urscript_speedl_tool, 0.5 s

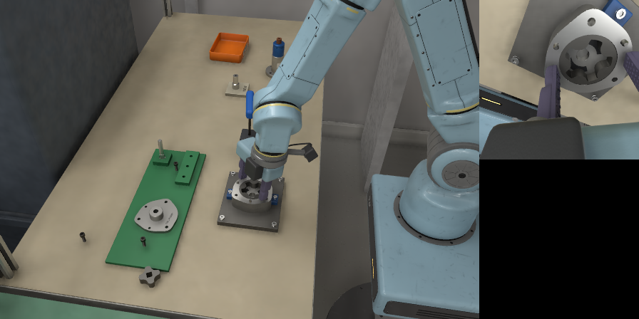R 45 673 625, -11 99 -7, -56 0 83, 62. Camera 727, 0 68 73, 100 0 0

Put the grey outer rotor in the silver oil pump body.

speedl(in_tool([0.003, 0.003, -0.014, 0.00, -0.03, 0.00]), a=5)
rq_move(37)
